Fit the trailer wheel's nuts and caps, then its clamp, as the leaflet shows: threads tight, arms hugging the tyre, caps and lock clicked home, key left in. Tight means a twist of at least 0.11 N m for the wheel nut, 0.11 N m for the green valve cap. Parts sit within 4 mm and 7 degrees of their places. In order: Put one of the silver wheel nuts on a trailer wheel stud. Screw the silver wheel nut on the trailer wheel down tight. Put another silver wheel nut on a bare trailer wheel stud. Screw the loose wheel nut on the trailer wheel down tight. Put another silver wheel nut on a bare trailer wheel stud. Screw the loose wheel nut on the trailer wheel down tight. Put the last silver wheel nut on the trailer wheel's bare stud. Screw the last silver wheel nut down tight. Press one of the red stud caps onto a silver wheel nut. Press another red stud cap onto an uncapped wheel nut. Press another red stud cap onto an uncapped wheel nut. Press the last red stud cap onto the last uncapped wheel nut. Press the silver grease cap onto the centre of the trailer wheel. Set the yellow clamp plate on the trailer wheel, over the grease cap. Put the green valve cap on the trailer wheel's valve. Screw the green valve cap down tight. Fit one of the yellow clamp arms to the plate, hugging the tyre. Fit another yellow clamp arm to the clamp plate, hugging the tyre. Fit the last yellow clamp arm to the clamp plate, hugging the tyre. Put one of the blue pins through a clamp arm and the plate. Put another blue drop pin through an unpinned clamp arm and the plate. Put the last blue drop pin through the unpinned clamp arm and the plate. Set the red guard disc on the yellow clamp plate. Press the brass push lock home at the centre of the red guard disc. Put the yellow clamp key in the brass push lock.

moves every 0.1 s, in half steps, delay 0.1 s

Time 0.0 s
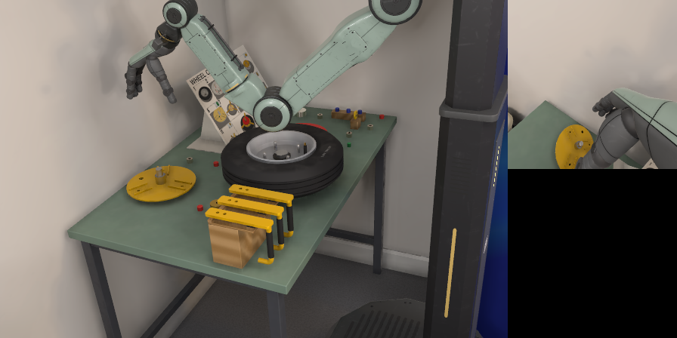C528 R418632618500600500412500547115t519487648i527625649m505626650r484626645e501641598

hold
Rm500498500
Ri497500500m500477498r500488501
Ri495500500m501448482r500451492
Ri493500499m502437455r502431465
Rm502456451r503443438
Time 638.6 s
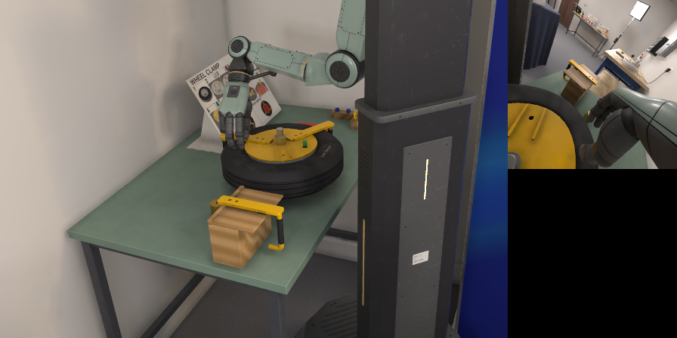C528 R477677628501600500469500405045t520524649i531588650m508588650r487549579e555622613

R520496404500490500500
R519496407498490501500
R519496416498490501500
R516496426498492501500
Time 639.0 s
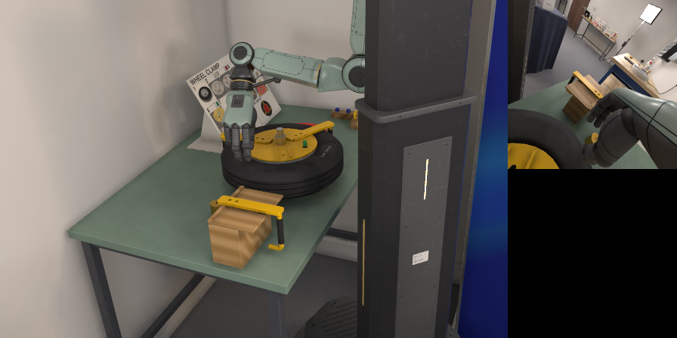C528 R481676607501600501476501403045t520524649i531588650m508588650r487549579e564623608

R513498438498494501500
R508498453496496502500
R504500474
hold
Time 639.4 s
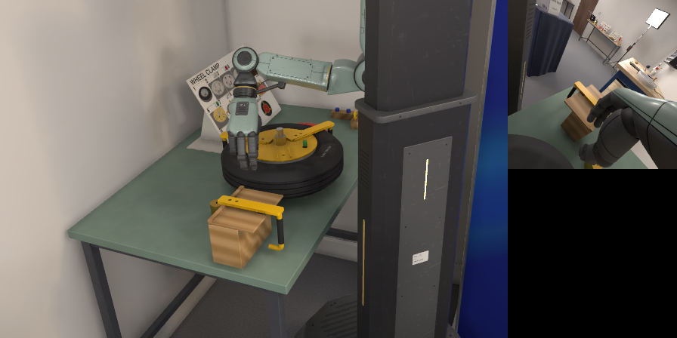C528 R484675595500600501481501402045t520524649i531588650m508588650r487549579e568623606

hold
hold
hold
hold
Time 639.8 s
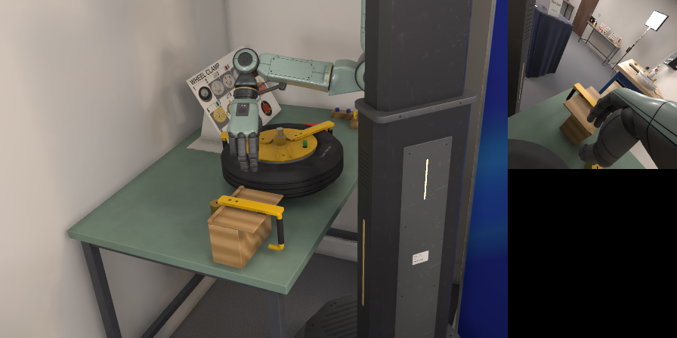C528 R484675595500600500481500402045t520524649i531588650m508588650r487549579e568623606

B497500499
B489500495
B478500490
B467500486
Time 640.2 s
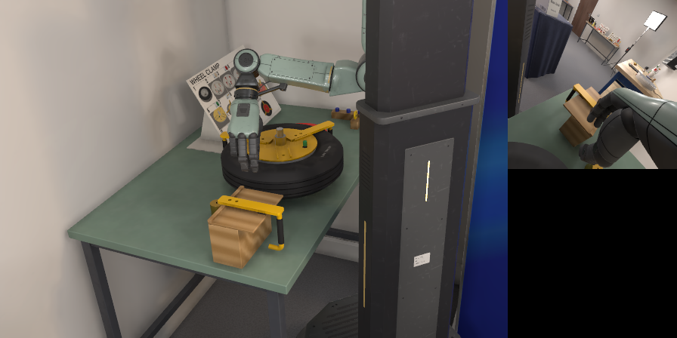C528 R485675592500600499479499402045t520524649i531588650m508588650r487549579e570623602

B457501482
B450501478
B446501477
R500500500 B445501476
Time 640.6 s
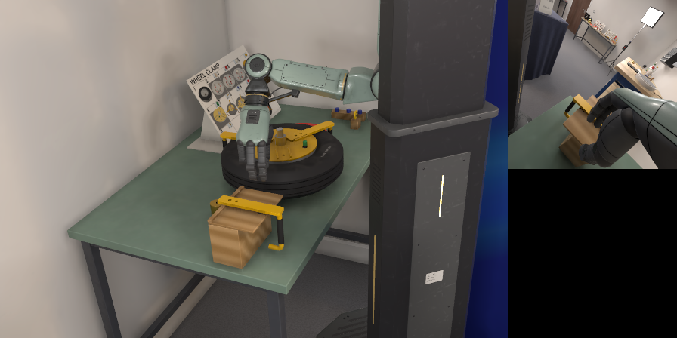C528 R492675577500600499473500404045t520524649i531588650m508588650r487549579e577623582

B446501476
B449501478
B455501480
B464501484
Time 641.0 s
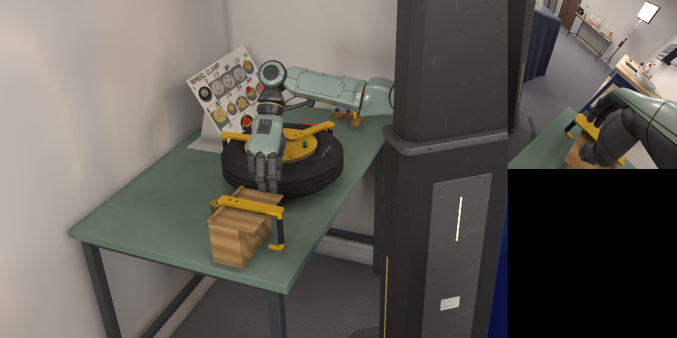C528 R498675562500600500467500406045t520524649i531588650m508588650r487549579e582623565

R499500503 B474501489
B485500495
B497500497
B508500489
